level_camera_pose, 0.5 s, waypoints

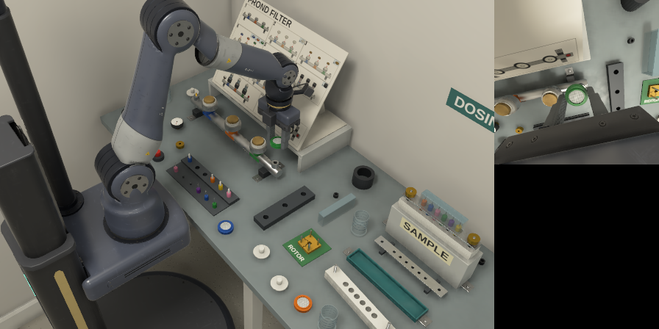R 78 963 1064, 1 100 -1, 67 -2 -74, 41. Base. Camera 1892, 0 70 71, 100 1 0
R520741516501600499567498426041 B500500500

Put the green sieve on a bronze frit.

R506742527500600499561500421039
